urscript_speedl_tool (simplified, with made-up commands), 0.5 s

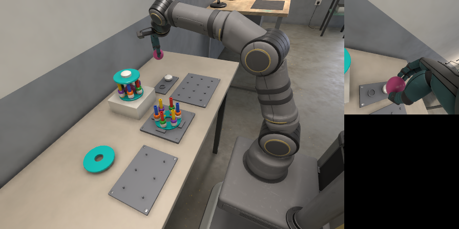R -83 324 722, -3 99 10, -26 -10 96, 37, tips 13 14 104, 18 63 105, 3 64 105. Base. Camera 545, -5 68 73, 100 7 0

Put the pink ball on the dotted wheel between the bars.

speedl(in_tool([0.025, -0.216, -0.016, -0.12, -0.01, 0.07]), a=5)
rq_move(185)
set_thumb([0.000, 0.000, 0.000])
set_index([0.000, 0.000, 0.000])
set_middle([0.000, 0.000, 0.000])
set_base([0.000, 0.000, 0.000])
